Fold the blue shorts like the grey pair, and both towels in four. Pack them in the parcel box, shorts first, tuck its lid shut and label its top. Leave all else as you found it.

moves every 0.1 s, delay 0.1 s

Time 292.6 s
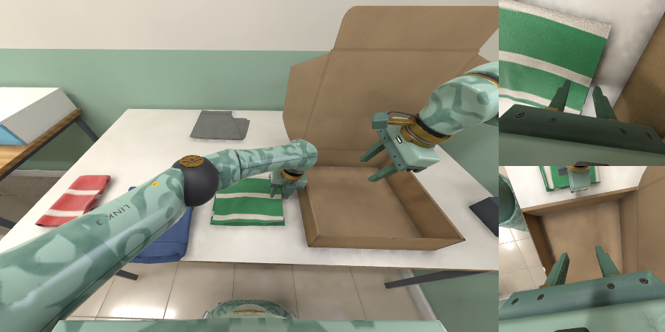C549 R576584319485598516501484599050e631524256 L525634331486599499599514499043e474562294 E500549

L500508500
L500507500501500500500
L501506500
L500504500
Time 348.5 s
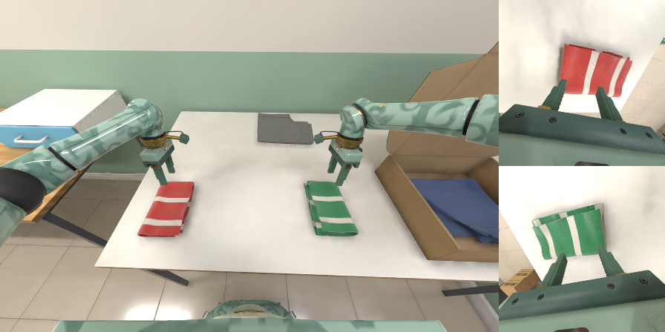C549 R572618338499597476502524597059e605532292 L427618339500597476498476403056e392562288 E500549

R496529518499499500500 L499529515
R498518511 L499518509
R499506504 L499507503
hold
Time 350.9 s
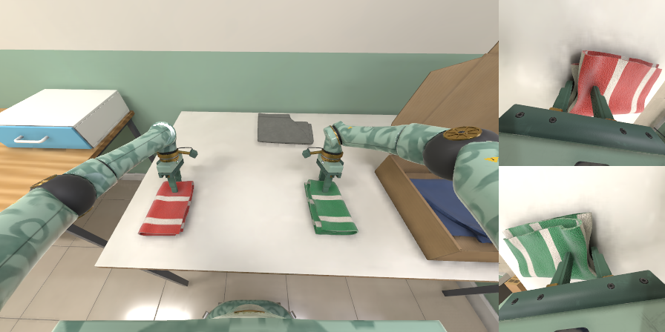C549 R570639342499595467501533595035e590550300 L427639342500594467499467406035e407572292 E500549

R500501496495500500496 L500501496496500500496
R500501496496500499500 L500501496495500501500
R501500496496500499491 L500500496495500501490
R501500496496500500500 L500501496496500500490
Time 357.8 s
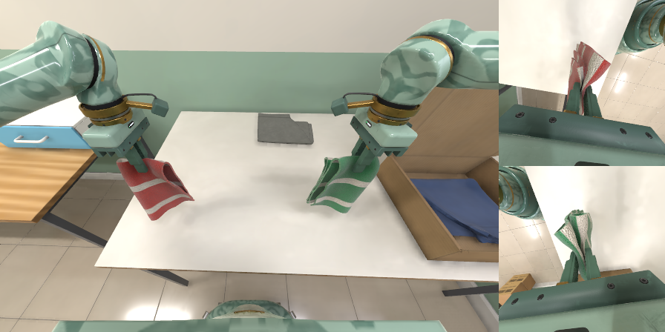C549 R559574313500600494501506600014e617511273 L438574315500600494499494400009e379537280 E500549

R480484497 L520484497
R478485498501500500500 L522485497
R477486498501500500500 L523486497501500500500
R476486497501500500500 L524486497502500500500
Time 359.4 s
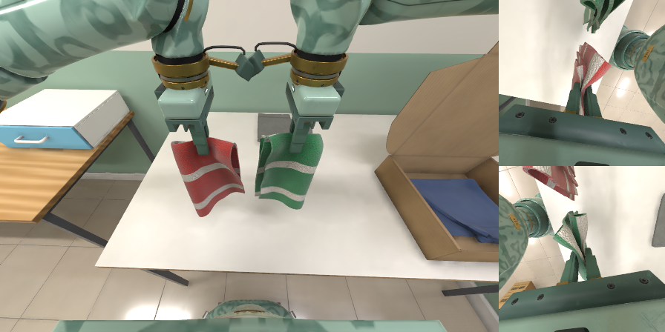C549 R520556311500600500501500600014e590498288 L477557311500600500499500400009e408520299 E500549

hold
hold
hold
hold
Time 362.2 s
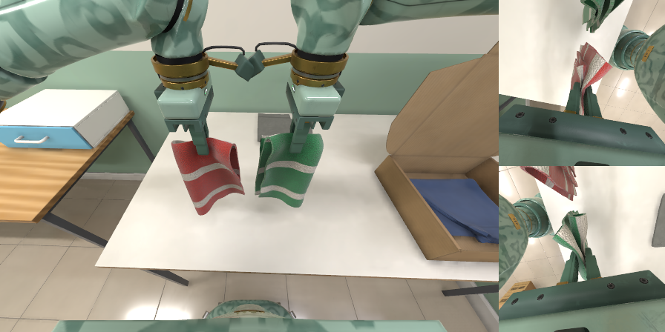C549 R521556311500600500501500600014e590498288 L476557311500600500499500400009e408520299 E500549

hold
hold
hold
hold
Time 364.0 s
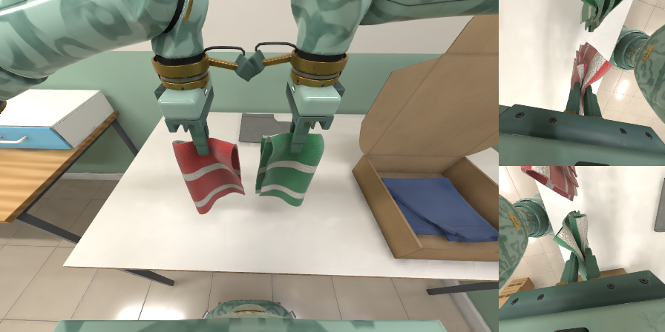C549 R521556311500600500501500600014e590498288 L477557311500600500499500400009e408520299 E500549

B498450499
B499447499
B499445499
B498443499
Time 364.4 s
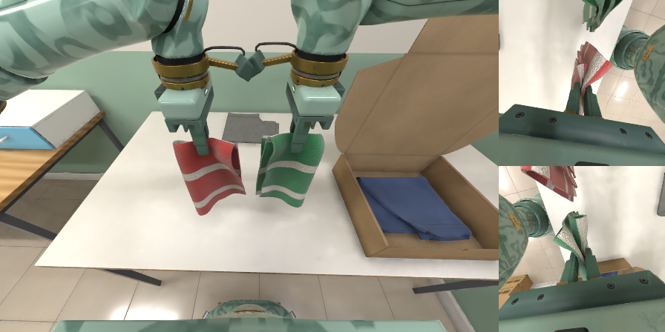C549 R521556311500600500501500600014e590498289 L477557311500600500499500400009e408520299 E500549

B498441499
B499440499
B499439499
R500500500 B498438498
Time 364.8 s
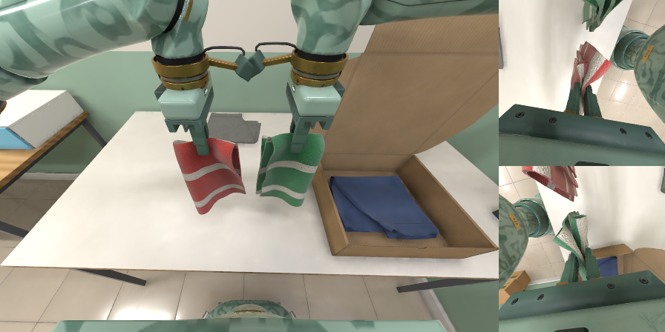C549 R521556311500600500501500600014e593498288 L476557311500600500499500400009e411520299 E500549

B498437498
B498437499
B498437499
B499438499
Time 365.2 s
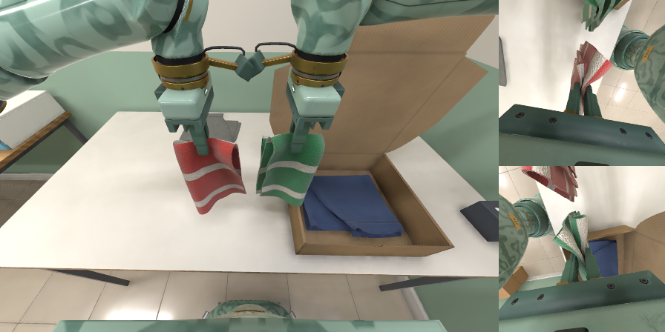C549 R521556311500600500501500600014e590498288 L476557311500600500499500400009e408520299 E500549

B499439499
B498440498
B498442498
B499444499
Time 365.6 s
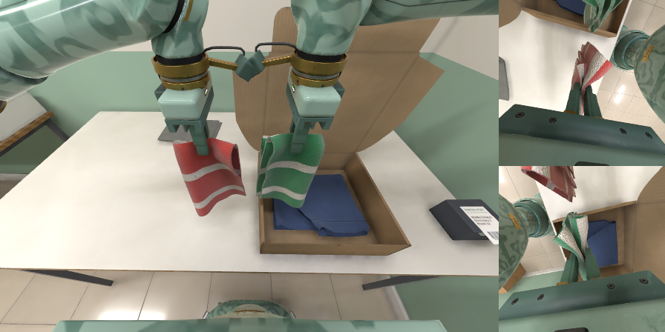C549 R521557311500600500501500600014e590498288 L476557311500600500499500400009e408520299 E500549

B499446499
B499448499
B499451499
B498454499
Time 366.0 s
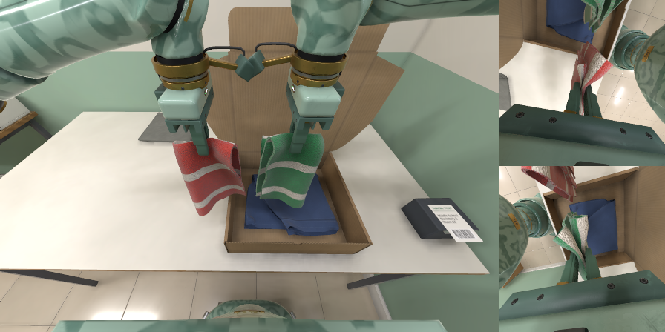C549 R521557311500600500501500600014e590498288 L476557311500600500499500400009e408520299 E500549

B498458499
B499461499
B500464499
B499468500
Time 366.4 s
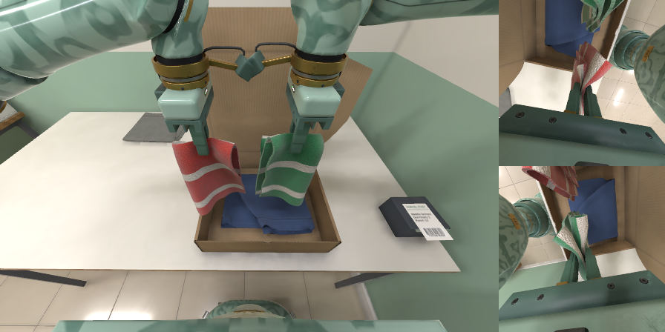C549 R521556311500600500501500600014e590498289 L476557311500600500499500400009e408520299 E500549

B499473500
B500477499
B500481499
B499486500
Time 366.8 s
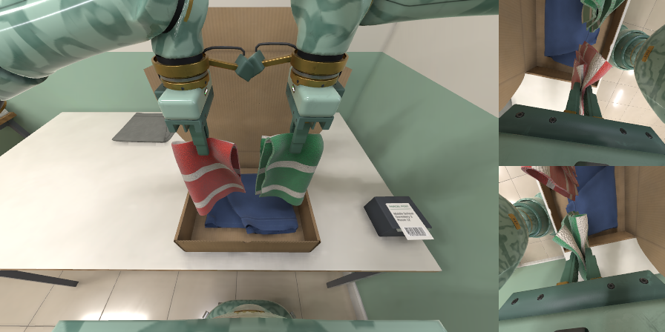C549 R521556311500600500501500600014e590498289 L476557311500600500499500400009e408520299 E500549

B499491500
B500495500
hold
hold
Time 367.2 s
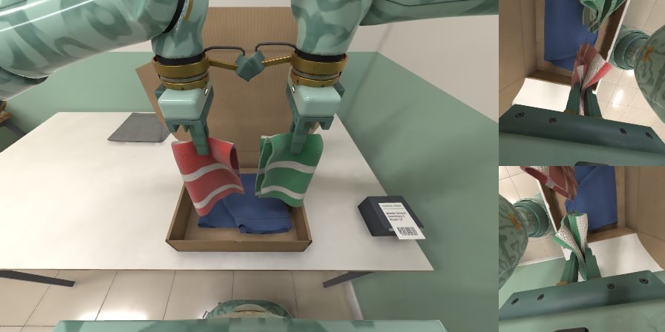C549 R521556311500600500501500600014e590498289 L476557311500600500499500400009e408520299 E500549

hold
hold
hold
hold
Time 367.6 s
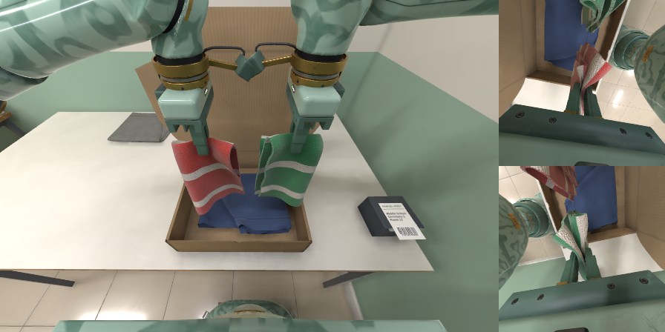C549 R521557311500600500501500600014e590498288 L476557311500600500499500400009e408520299 E500549

hold
hold
hold
hold
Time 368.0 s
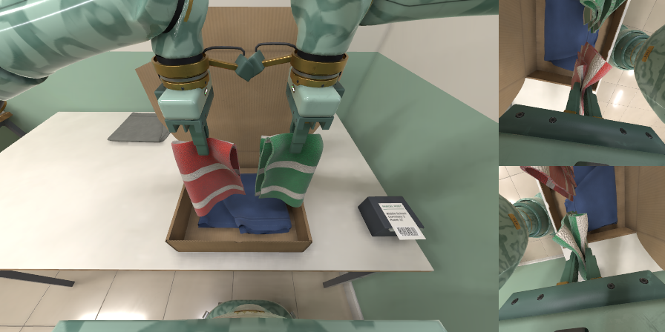C549 R521557311500600500501500600014e590498288 L476557311500600500499500400009e408520299 E500549

hold
hold
hold
hold
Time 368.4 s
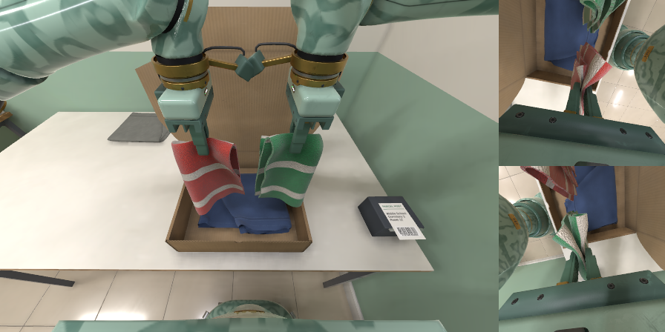C549 R521557311500600500501500600014e590498288 L476557311500600500499500400009e408520299 E500549

hold
hold
hold
hold
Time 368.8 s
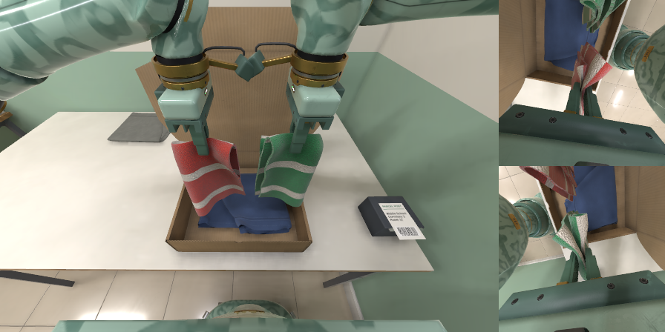C549 R521557311500600500501500600014e590498288 L476557311500600500499500400009e408520299 E500549

hold
hold
hold
hold
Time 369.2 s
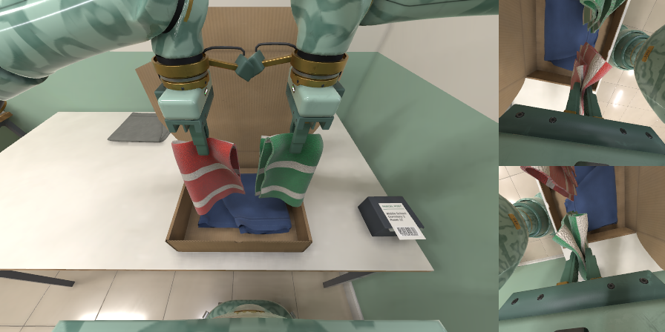C549 R521556311500600500501500600014e590498288 L476557311500600500499500400009e408520299 E500549

hold
hold
hold
hold
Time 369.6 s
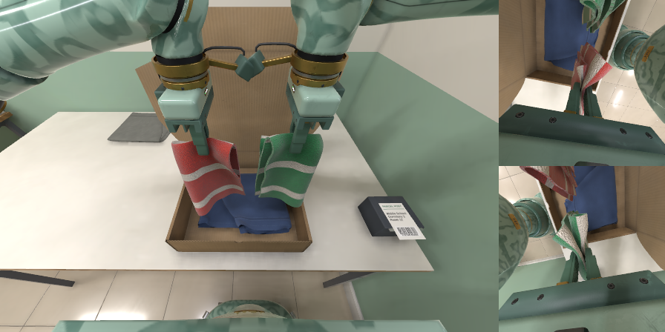C549 R521557311500600500501500600014e590498288 L476557311500600500499500400009e408520299 E500549

hold
hold
hold
hold
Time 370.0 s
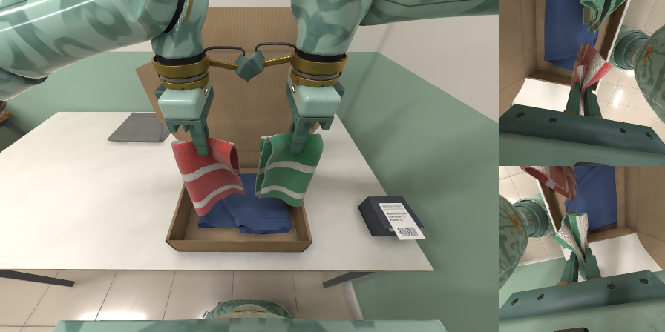C549 R521556311500600500501500600014e590498288 L476557311500600500499500400009e408520299 E500549

hold
hold
R495507499 L495507499
R490515499 L490515499
R489519499 L489518500
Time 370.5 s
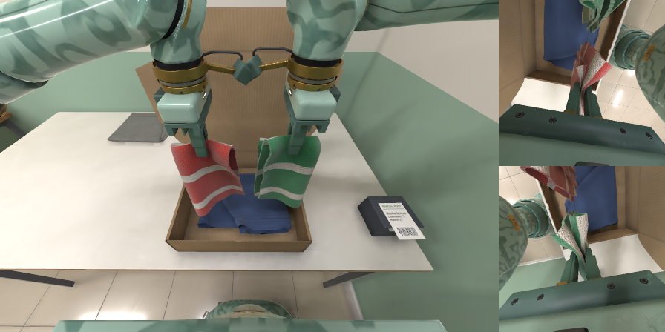C549 R519559311500600500501500600014e589499289 L475559311500600500499500400009e407521299 E500549

R490518499 L491518500
R493518499 L494518499
R496518499 L496518499
R498519499 L498518499
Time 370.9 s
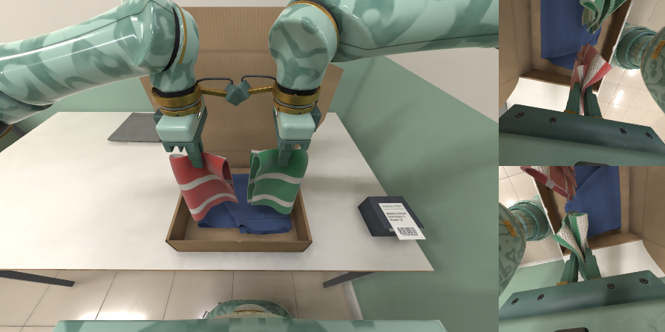C549 R515567310500600499501501600014e586503293 L472567311500600500499500400009e403528298 E500549

R499519500499500500500 L499519499499500500500
R500520499 L500519499e499519501
R501520499499500500500 L500520499499500500500
R501520499499500500500 L500520499499500500500
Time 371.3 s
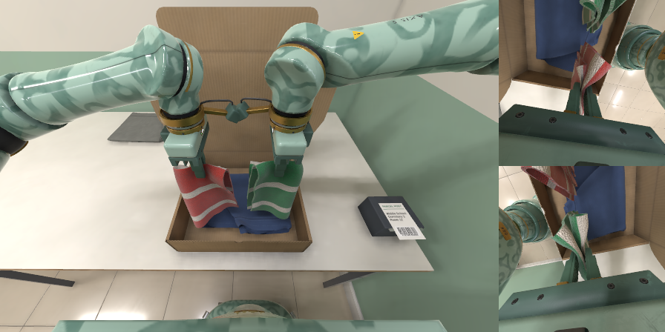C549 R515576310500600498501502600014e585507296 L471576311500600498500498400009e402535298 E500549

R500519499498500500500 L500519499499501500500
R500519499 L500518499499501500500
R500517500499500500500 L500517499499500500500
R500516500498501500500 L500516500498500500500
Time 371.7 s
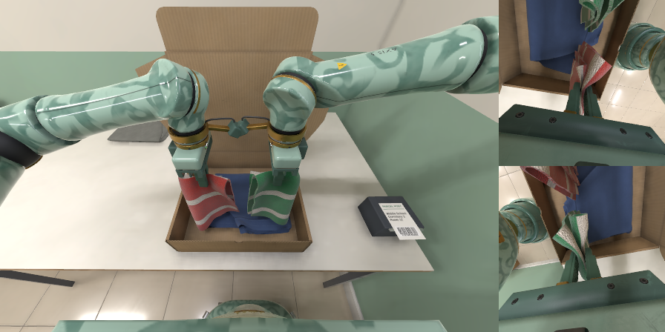C549 R515585310500600496500504600014e584512298 L471585311500600496499496400009e402542298 E500549

R500515501497501500500 L500515501497500500500
R500514502497500500500 L501514502497500500500
R500513503497500500500 L501513503497500500500
R500511505497500500500 L500511505497500500500
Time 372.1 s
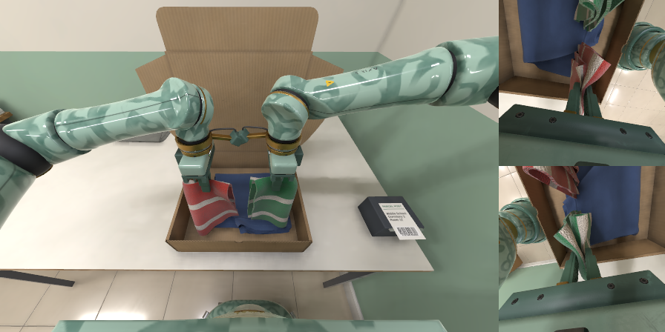C549 R515591311500600492501508600014e583517300 L471591311500600492499492400009e402547298 E500549

R501510507497500500500 L500510507497500500500
R501510509496500500500 L500509510497500500500e504512500
R500509512496500500500 L500509512497500499500
R500509513497500500500 L500509513497500500500
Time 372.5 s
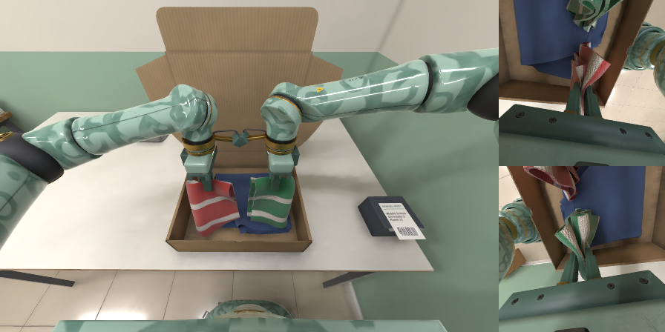C549 R515596315500599486501514599014e582521301 L471596316500599487499487401009e404551298 E500549

R500509514497500500500 L500509513497500500500
R500509513497500500500 L500509513497500500500
R500509512497500500500 L499509513497500500500
R500510512498500500500 L500510512497500500500
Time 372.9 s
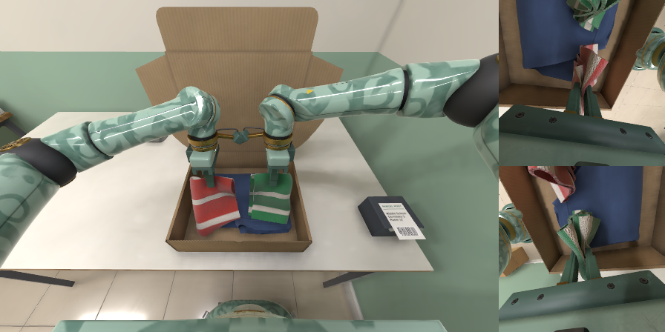C549 R515601321500598481501519598014e579525303 L471601322500598482499482402009e407555299 E500549

R500511511498500500500 L500510511498500500500
R500511510498500500500 L500511510498500500500
R500511510498500500500 L500511510498500500500
R500512510498500500500 L500512510498500500500
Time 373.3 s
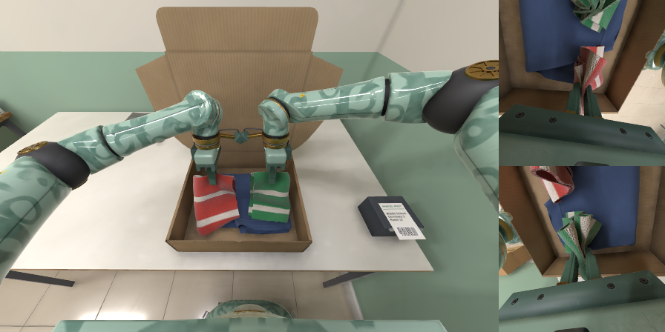C549 R515606326500597477501523597014e575528305 L471606327500597478499478403009e410558300 E500549

R500511509 L500511509
R500507505499501500500 L500506505499500500500
hold
hold
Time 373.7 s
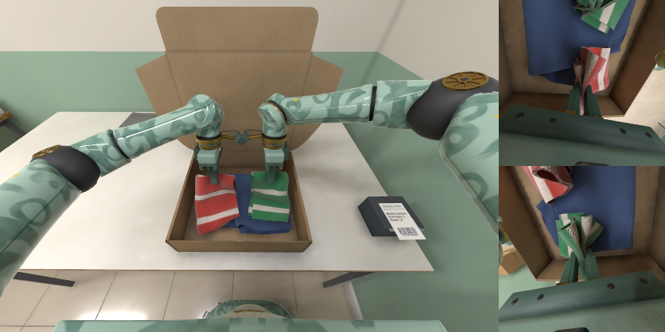C549 R515610329500597475501525597014e572532305 L471609330500597476499476403009e413560300 E500549

hold
hold
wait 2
R500490497 L500491497
R500481494501500500500 L500482494501500500500
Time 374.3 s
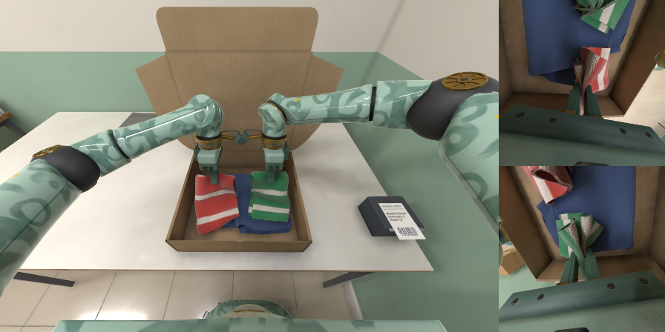C549 R515609329500597475501525597014e572532305 L471609330500597476499476403009e413560300 E500549

R500478492502500500500 L500478492502500500500
R501478491502500500500 L500478491502500500500
R500477491502500500500 L500478490501500500500
R500477490 L500477490501500500500
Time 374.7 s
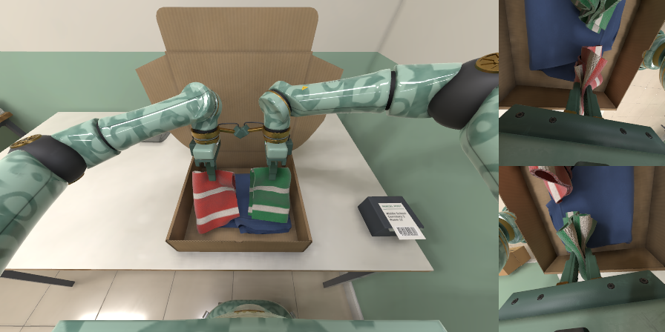C549 R515600326500598479501521598014e576526304 L471600327500598480499480402009e410554300 E500549

R500475489501500500500 L500475489502500500500e494485500
R500473488502500500500 L500473488502500500500e494484500
R500470486503500500500 L500470486502500500500
R500469485502500500500 L500469485502500500500
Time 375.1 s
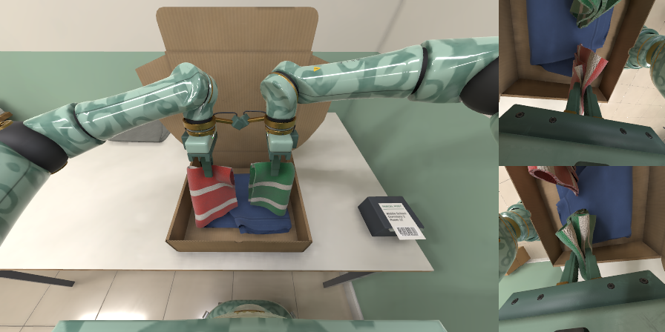C549 R515589321500598483501517598014e579519302 L471589322500599483499483401009e407547300 E500549

R500469484502500500500 L500469484502500500500
R500469483502500500500 L500470483502500500500
R500471482502500500500 L500471482502500500500
R500474482502500500500 L500474482502500500500
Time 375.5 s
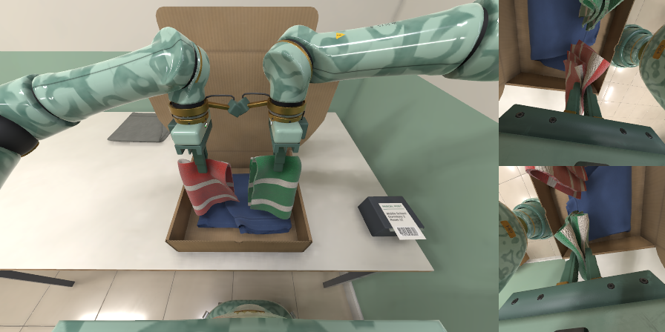C549 R515575314500599487501513599014e583511298 L471575315500599487499487401009e404536300 E500549

R500479481502500500500 L500479482502500500500
R499484481502500500500 L500484481502500500500
R500488480 L500488480e497491497
R500491479 L501491479e499493498
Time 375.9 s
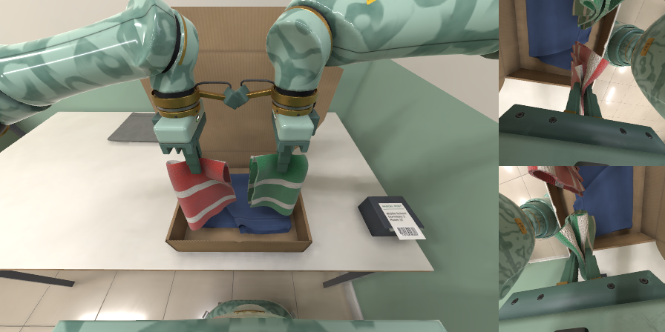C549 R515567306500600490501510600014e585505294 L471567307500600490499490400009e402528298 E500549

R500492478 L501492478e500492498
R500493477 L500493477
R500494476 L500494476
R500495476 L500495476
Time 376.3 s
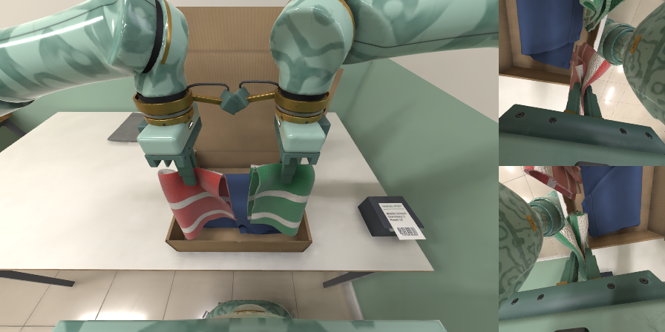C549 R515564297500600490501510600014e587503292 L471564297500600490499490400009e401525297 E500549

R500497476e502494496 L500497476
R500498476 L500498476
R500501475498500500500 L500501475499500501500
R500504475497500500500 L501504475497500501500
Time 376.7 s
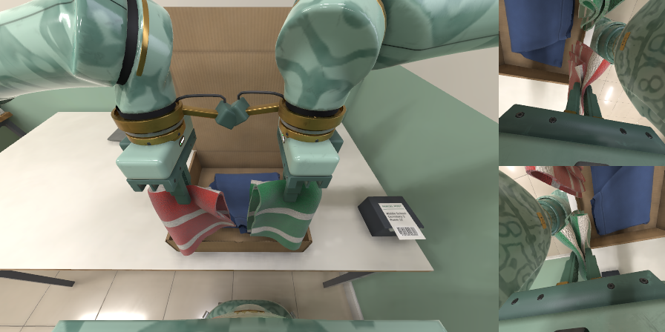C549 R516563288500600490501510600014e588500291 L471563288500600490499490400009e400521295 E500549

R500508478496500500500 L501507478496500500500
R500510482496500501500 L500510482496501500500
R500512488 L500512489e501512504
R500513494 L500513495e502515504
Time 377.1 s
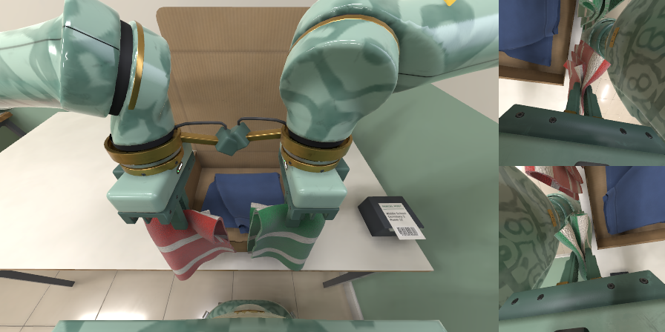C549 R516567277500599485501515599014e587503292 L472567278499599485499485401009e401522296 E500549

R500516497 L500516497e500514503
R500518498 L500518498e500516503
R501520499 L500520498e500516502
R500520499 L500520499e499515501
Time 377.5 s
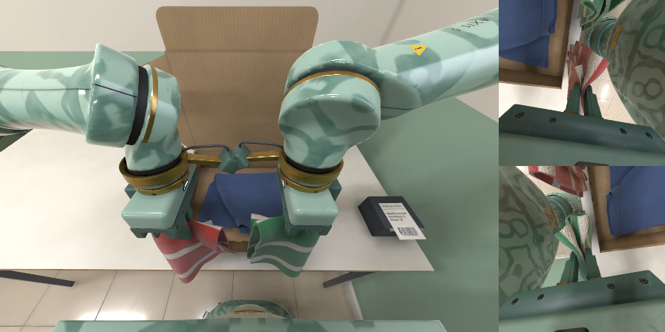C549 R516574276500599485501515599014e587506295 L472574277499599485499485401009e402529298 E500549

R500513499 L500512499e499511501
R500504499 L500503499
hold
hold
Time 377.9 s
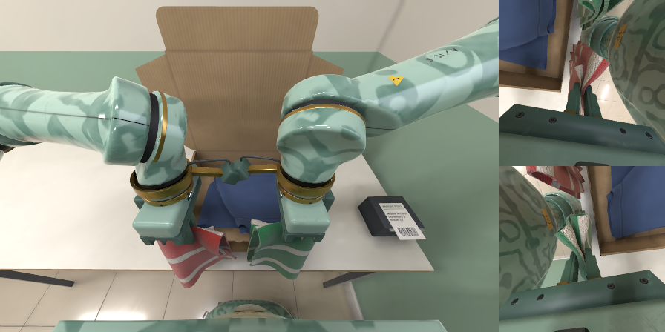C549 R516579276500599485501515599014e586509296 L472579276500599485499485401009e402533298 E500549

hold
L500500500
hold
hold
